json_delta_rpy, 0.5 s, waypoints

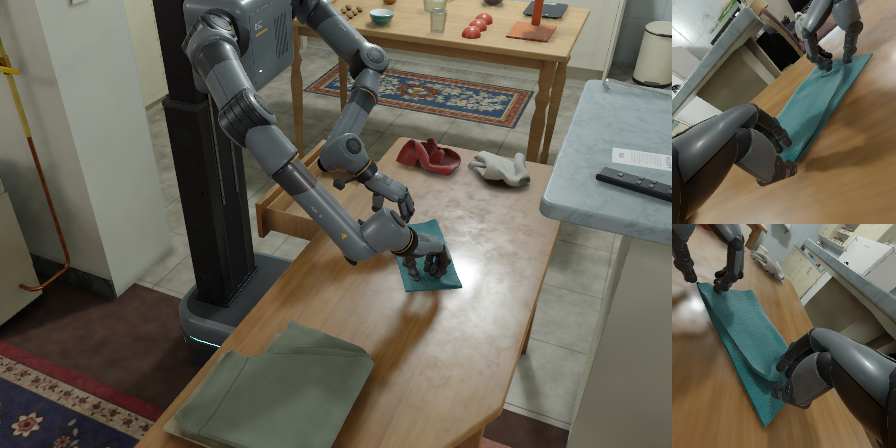R 636 -307 748, 9 9 -99, 54 83 13, 19, tips 17 29 124, 25 64 125, 6 64 124, -14 63 121. L 511 -141 749, 12 5 -99, -99 -6 -12, 22, tips 17 -27 124, 25 -65 125, 6 -65 124, -14 -65 121. Base. Camera 885 -1415 1657, -32 76 -57, 93 38 -1

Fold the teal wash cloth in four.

{"right": {"position": {"x": -13.7, "y": -10.9, "z": 7.7}, "rotation": {"roll": -2.4, "pitch": 4.6, "yaw": -0.1}, "grip": 0.36, "thumb": {"thumb_x": -0.1, "thumb_y": -7.5, "thumb_z": -0.1}, "index": {"index_x": 1.1, "index_y": 7.9, "index_z": 0.0}, "middle": {"middle_x": 0.0, "middle_y": 8.8, "middle_z": 0.1}, "ring": {"ring_x": -1.1, "ring_y": 10.1, "ring_z": 0.0}}, "left": {"position": {"x": -16.8, "y": -7.6, "z": 7.3}, "rotation": {"roll": -2.8, "pitch": 4.3, "yaw": -0.7}, "grip": 0.35, "thumb": {"thumb_x": 0.0, "thumb_y": 4.7, "thumb_z": 0.0}, "index": {"index_x": 1.0, "index_y": -5.8, "index_z": 0.0}, "middle": {"middle_x": 0.0, "middle_y": -5.8, "middle_z": 0.1}, "ring": {"ring_x": -1.1, "ring_y": -7.8, "ring_z": 0.0}}}
